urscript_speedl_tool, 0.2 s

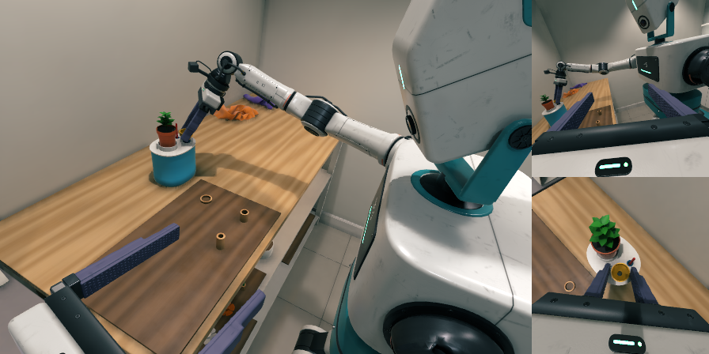R -206 438 833, -50 86 -11, -21 0 98, 47. L -34 288 217, 59 7 81, 80 5 -59, 128. Base. Camera 590, 7 57 82, 99 -12 0

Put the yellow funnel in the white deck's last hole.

speedl(in_tool([0.004, 0.000, -0.018, 0.00, 0.00, 0.00]), a=5) # right
rq_move(143) # right
speedl(in_tool([0.000, 0.000, 0.000, 0.00, 0.00, 0.00]), a=5) # left
rq_move(0) # left
set_base([0.000, 0.000, 0.00])
